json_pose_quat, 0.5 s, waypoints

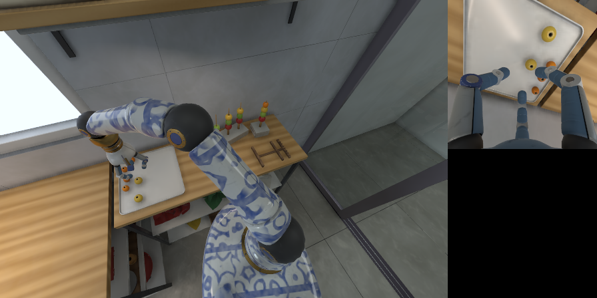R 372 470 112, 0 -2 -100, -13 99 -2, 50, tips 0 -33 146, 29 16 146, -29 16 146. Base. Camera 13 144 698, 58 -6 -81, -10 -99 0
{"arm": {"position": [0.372, 0.470, 0.112], "rotation": [0.003, 0.064, -0.998, 0.008], "gripper": 0.050, "thumb": [0.000, -0.033, 0.146], "index": [0.029, 0.016, 0.146], "middle": [-0.029, 0.016, 0.146]}, "base": [0.000, 0.000, 0.000]}

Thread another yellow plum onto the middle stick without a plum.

{"arm": {"position": [0.362, 0.493, 0.060], "rotation": [0.000, 0.064, -0.998, 0.003]}}
